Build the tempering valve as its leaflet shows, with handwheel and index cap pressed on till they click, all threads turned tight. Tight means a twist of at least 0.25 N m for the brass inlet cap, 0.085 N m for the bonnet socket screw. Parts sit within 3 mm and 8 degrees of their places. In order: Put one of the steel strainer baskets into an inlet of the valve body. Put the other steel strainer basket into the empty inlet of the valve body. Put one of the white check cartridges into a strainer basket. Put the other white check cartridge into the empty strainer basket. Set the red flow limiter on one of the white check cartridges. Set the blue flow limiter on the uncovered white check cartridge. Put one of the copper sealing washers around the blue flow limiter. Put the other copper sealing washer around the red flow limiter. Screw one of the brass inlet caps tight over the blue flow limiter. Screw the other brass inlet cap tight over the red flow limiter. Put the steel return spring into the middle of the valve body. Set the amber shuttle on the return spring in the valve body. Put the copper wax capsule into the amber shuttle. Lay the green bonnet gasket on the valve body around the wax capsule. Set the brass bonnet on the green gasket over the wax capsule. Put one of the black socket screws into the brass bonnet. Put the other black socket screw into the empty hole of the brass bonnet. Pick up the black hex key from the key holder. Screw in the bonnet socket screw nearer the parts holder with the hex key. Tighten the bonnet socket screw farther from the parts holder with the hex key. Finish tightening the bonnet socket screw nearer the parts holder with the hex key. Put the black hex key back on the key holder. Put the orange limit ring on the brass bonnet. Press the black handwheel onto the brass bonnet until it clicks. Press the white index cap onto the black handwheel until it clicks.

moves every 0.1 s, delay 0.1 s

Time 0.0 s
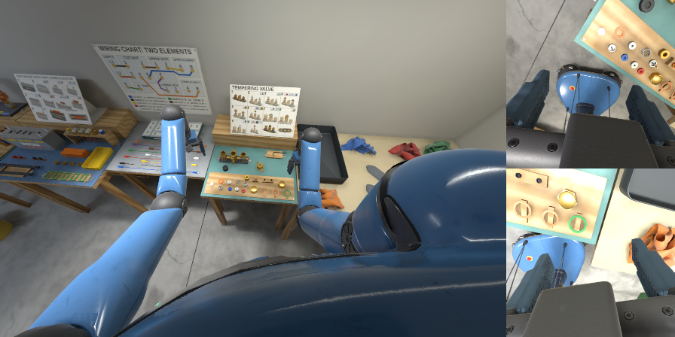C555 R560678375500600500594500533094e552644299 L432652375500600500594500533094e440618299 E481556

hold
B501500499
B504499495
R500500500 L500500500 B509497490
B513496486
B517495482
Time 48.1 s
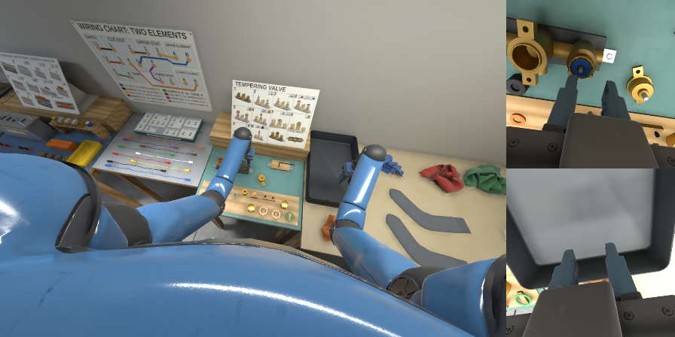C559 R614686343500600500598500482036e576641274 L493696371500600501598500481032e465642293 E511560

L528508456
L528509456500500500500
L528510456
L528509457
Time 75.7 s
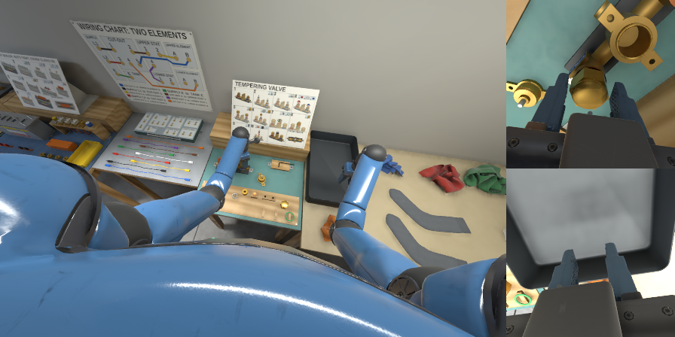C559 R614686343500600500598500482036e576641274 L488701379500600500456500590052e465638302 E511560

L500499500500470500500
L500500500500489500500
hold
L500500500501501500478
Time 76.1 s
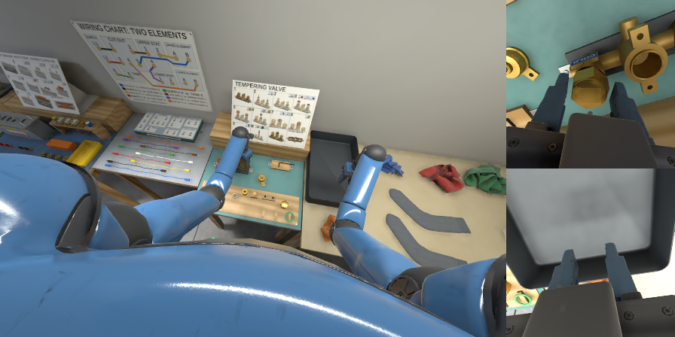C559 R614686343500600500598500482036e576641274 L488701379500600500426500567052e465638302 E511560

hold
L500500499500500500500
hold
hold
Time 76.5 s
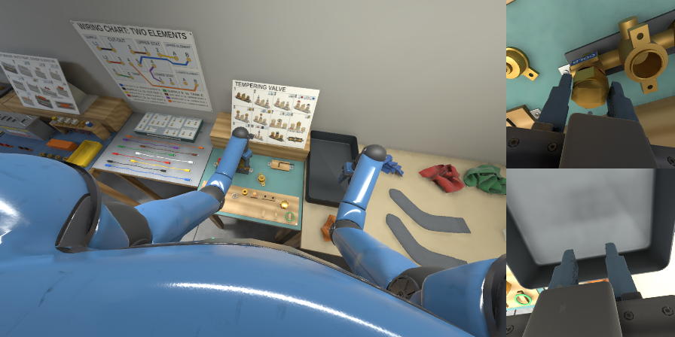C559 R614686343500600500598500482036e576641274 L488701379500600500427500568039e465638302 E511560

hold
L499499500500504500500
L499499500500522500500
L499499500500542500500
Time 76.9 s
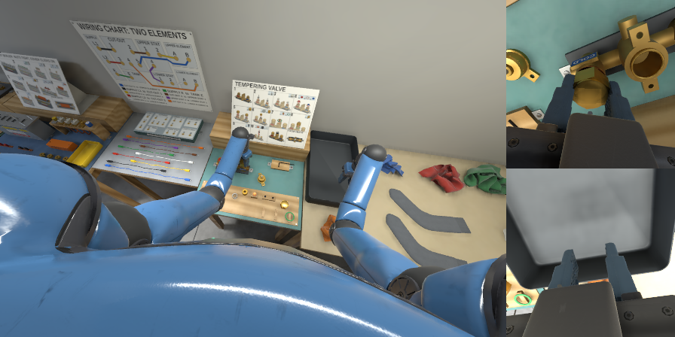C559 R614686343500600500598500482036e576641274 L488701378500600500437500578039e464638302 E511560

L499499500500552500500
L499499500500553500500
L499499500500553500500
L499499501500554500500
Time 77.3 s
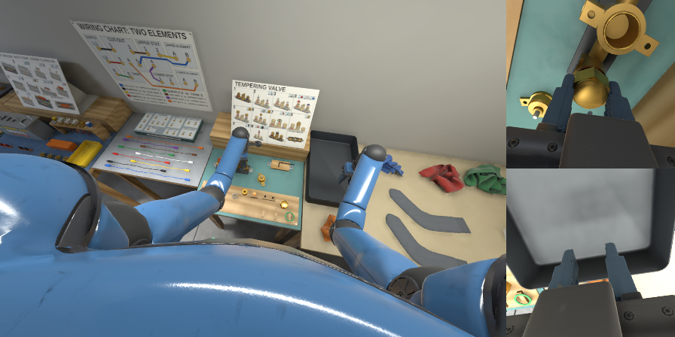C559 R614686343500600500598500482036e576641274 L488701378500600500500500600039e464638302 E511560

L499499501500553500500
L499499501501553500500
L499499501501553500500
L499499501501554500500
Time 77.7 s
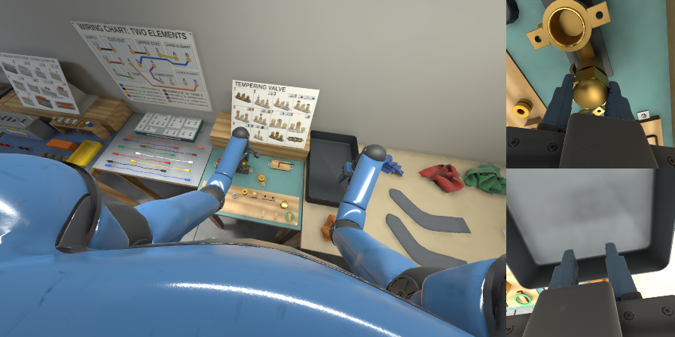C559 R614686343500600500598500482036e576641274 L488701378500600500572500569039e465638302 E511560

L499499501501554500500
L499499501501553500500
L500499501501553500500
L500499501501554500500
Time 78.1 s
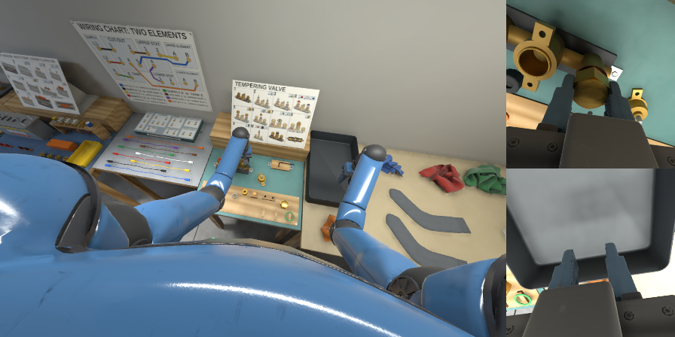C559 R614686343500600500598500482036e576641274 L488701378500600500600500496039e465638302 E511560

L500499501500553500500
L500499501500553500500
L500499501500553499500
L500499501500553499500
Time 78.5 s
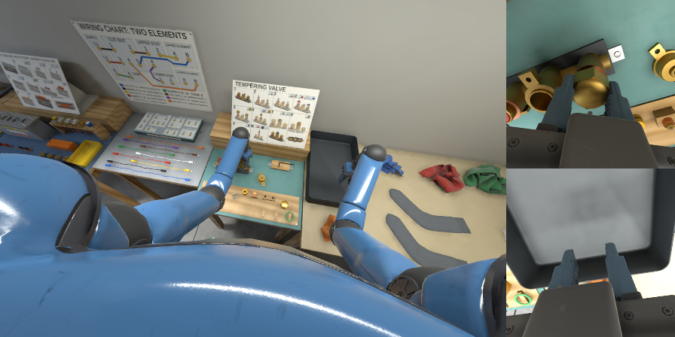C559 R614686343500600500598500482036e576641274 L488701378500600500558500418039e465638302 E511560

L500499501500553499500
L500499501500553499500
L500498501500553499500
L501498501500553499500
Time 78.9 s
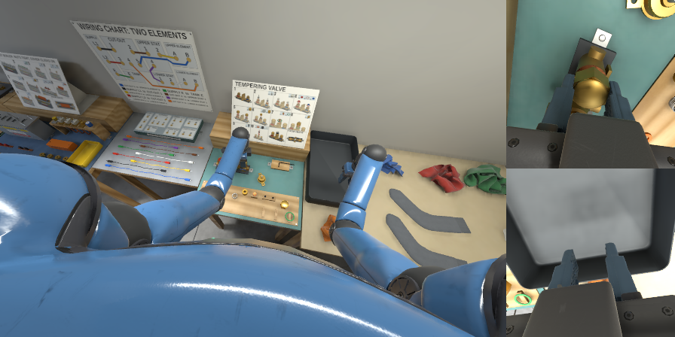C559 R614686343500600500598500482036e576641274 L488701379500600500491500400039e465638302 E511560

L501498500500553500500
L501498500500553500500
L500498500500553500500
L500498500500549500500
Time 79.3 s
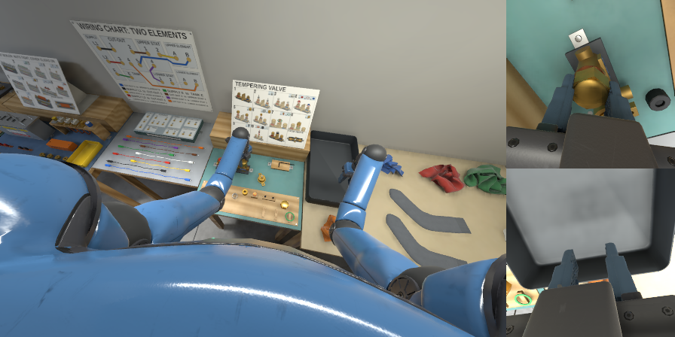C559 R614686343500600500598500482036e576641274 L488701378500600500416500446039e465638302 E511560

L500498500500531500500
L500498500500511500500
hold
hold
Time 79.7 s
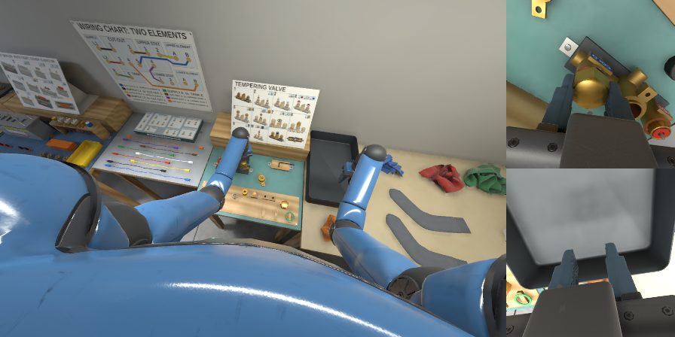C559 R614686343500600500598500482036e576641274 L488701379500600500404500471039e465638302 E511560

L500498500500500500513
hold
hold
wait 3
L500501499499488500500
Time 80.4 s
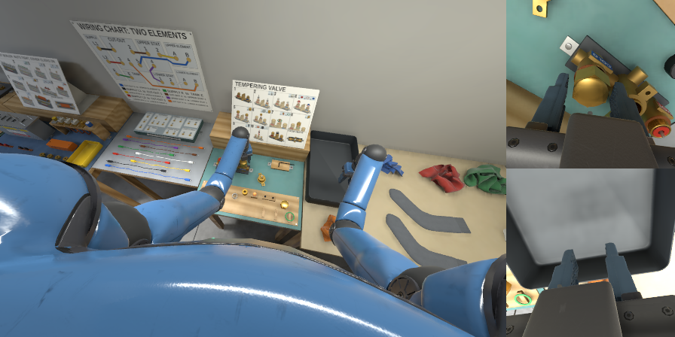C559 R614686343500600500598500482036e576641274 L488701379500600501404500471052e465638302 E511560

L500501499499466500500
L500500500500452500500
L500499500500448500500
L500499499500447500500
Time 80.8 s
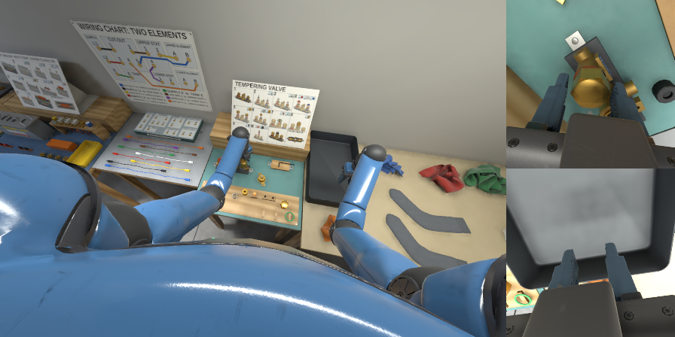C559 R614686343500600500598500482036e576641274 L488701379500600500433500426052e465638302 E511560

L500499500500447500500
L500500500500447500500
L500500500500447500500
L500500499500447500500
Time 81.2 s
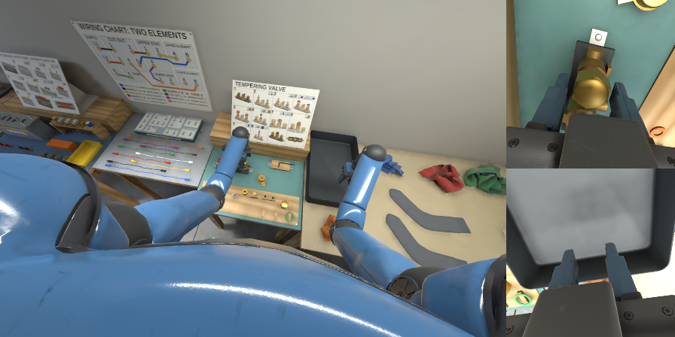C559 R614686343500600500598500482036e576641274 L488701379500600500507500400052e465638302 E511560

L500500500500447500500
L500500500500447500500
L500499500500447500500
L500499499500447500500
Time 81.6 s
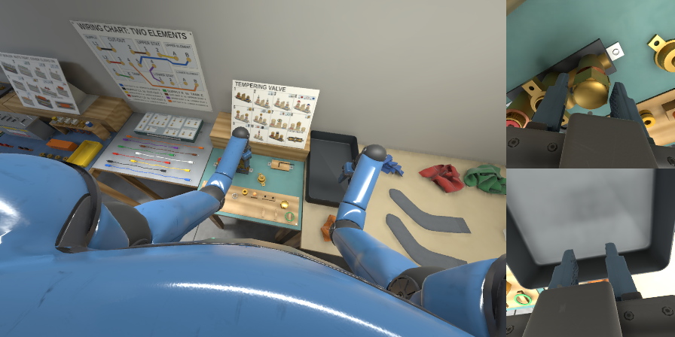C559 R614686343500600500598500482036e576641274 L488701379500600500570500428052e465638302 E511560

L500500499500447500500
L500500500500447500500
L500500500500447500500
L499499500500448500500
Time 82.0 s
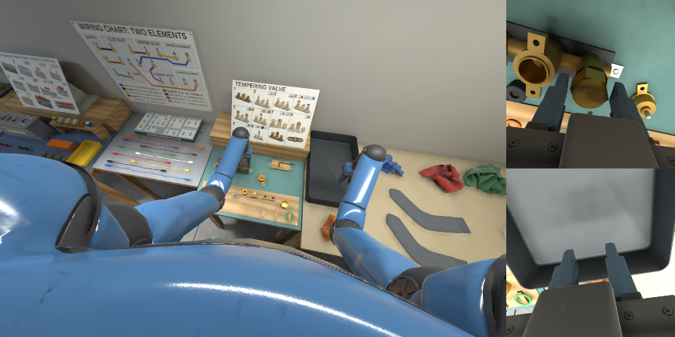C559 R614686343500600500598500482036e576641274 L488701379500600500599500511052e465638302 E511560

L499499500500447499500
L500500500500447499500
L500500500500447500500
L500500500500447500500
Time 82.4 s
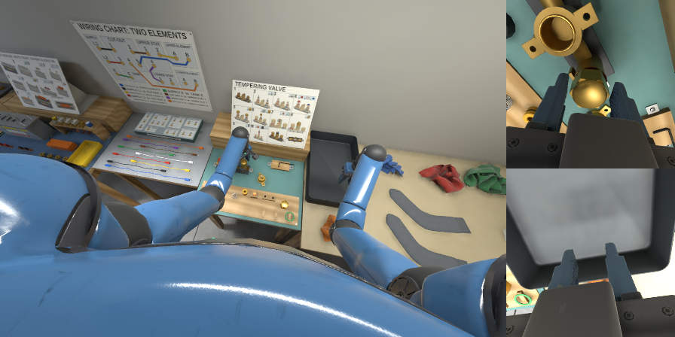C559 R614686343500600500598500482036e576641274 L488701379500600500569500573052e465638302 E511560

L500500500500447500500
L500500499500447500500
L500499500500447500500
L500499500500447500500
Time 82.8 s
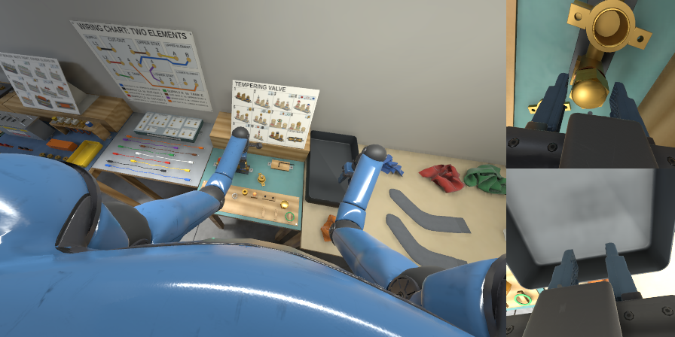C559 R614686343500600500598500482036e576641274 L488701379500600500495500600052e465638302 E511560

L500499500500447500500
L500500499500459500500
L500500500500481500500
hold
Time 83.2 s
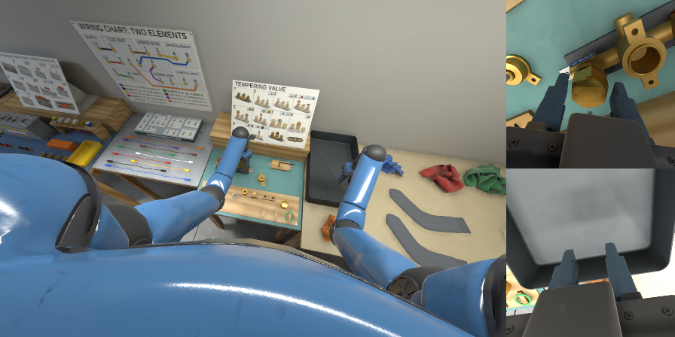C559 R614686343500600500598500482036e576641274 L488701379500600500429500571052e465638302 E511560

L500499500500500500500
L500500499500500500478
hold
hold
L500499500
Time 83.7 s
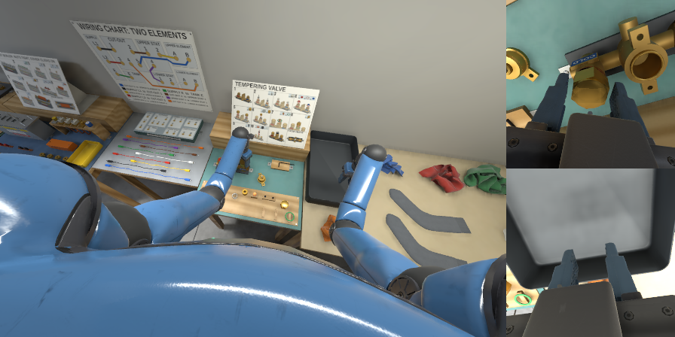C559 R614686343500600500598500482036e576641274 L488701379500600500427500568052e465638302 E511560

hold
hold
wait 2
L500499500500512500500
L500499500500533500500
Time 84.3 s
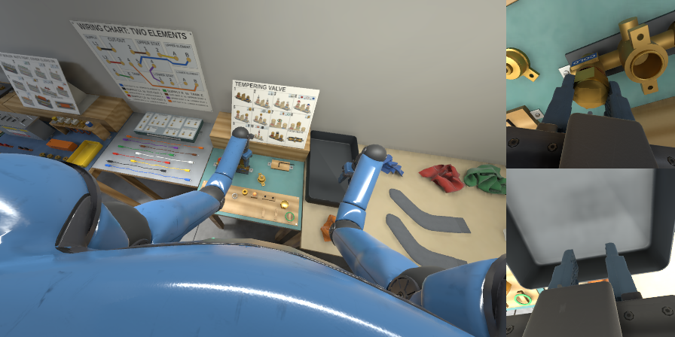C559 R614686343500600500598500482036e576641274 L488701378500600500428500570039e465638302 E511560

L500499500500548500500
L500499500500553500500
L500499500500553500500
L500499501500553500500
